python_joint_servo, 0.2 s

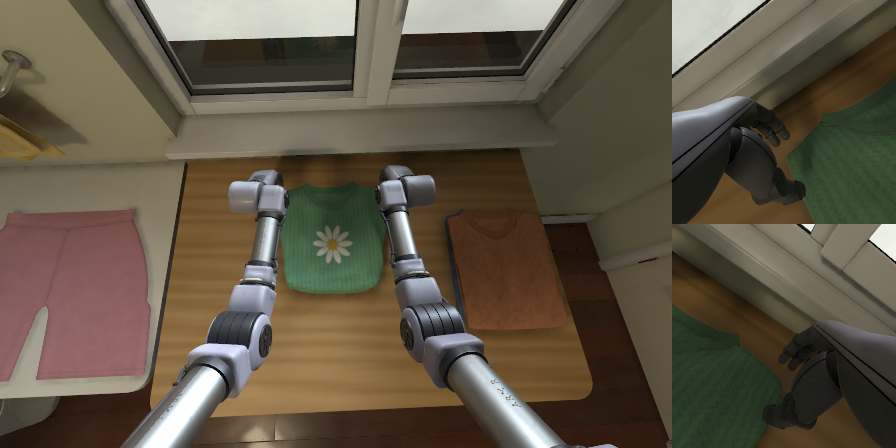R joints 27 -9 57 -6 -47 5, 634 -171 57, 0 9 -100, 100 1 0, 57, tips 15 11 124, 24 82 125, 5 83 125, -14 83 121, -36 83 109. L joints 27 -10 57 -7 -47 6, 632 162 57, 0 -9 -100, -100 1 0, 57, tips 15 -11 125, 24 -83 125, 5 -83 125, -14 -83 121, -36 -83 109. Torso joints 619. Base. Camera 216 -2 866, 36 -1 -93, -4 -100 0
right.servo_j([0.474, -0.151, 0.992, -0.099, -0.820, 0.083])
right.gripper.move(0.057)
right.move_thumb(0.015, 0.011, 0.124)
right.move_index(0.024, 0.082, 0.125)
right.move_middle(0.005, 0.083, 0.125)
right.move_ring(-0.014, 0.083, 0.121)
right.move_little(-0.036, 0.083, 0.109)
left.servo_j([0.470, -0.169, 0.994, -0.125, -0.822, 0.099])
left.gripper.move(0.057)
left.move_thumb(0.015, -0.011, 0.125)
left.move_index(0.024, -0.083, 0.125)
left.move_middle(0.005, -0.083, 0.125)
left.move_ring(-0.014, -0.083, 0.121)
left.move_little(-0.036, -0.083, 0.109)
torso.move(0.619)
base.move(0.000, 0.000, 0.000)

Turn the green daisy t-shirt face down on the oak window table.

right.servo_j([0.521, -0.149, 0.870, -0.120, -0.755, 0.112])
right.move_middle(0.005, 0.082, 0.125)
right.move_ring(-0.014, 0.082, 0.121)
right.move_little(-0.035, 0.083, 0.109)
left.servo_j([0.516, -0.167, 0.874, -0.150, -0.760, 0.138])
left.move_thumb(0.015, -0.010, 0.125)
left.move_index(0.024, -0.082, 0.125)
left.move_ring(-0.014, -0.082, 0.121)
left.move_little(-0.035, -0.082, 0.109)
